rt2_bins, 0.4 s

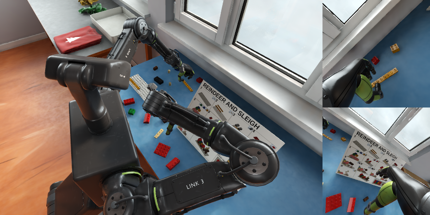R 296 12 258, 0 0 -100, 100 0 0, 96, tips 15 -12 123, 21 106 124, 4 106 125, -13 107 122, -28 104 102. L 533 479 47, -1 -1 -100, -99 -10 1, 15, tips 17 -26 107, 18 -69 108, 7 -43 75, -10 -40 66, -22 -39 59. Base. Camera 89 -373 875, 20 63 -75, 94 -33 -2

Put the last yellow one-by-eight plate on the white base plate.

0 128 128 128 128 128 128 0 128 128 128 128 128 128 128 128 128 128 128 128 128 128 128 134 126 120 128 128 128 213 128 128 128 128 128 128 128 128 128 128 128 128 128 128 128 128 128 128
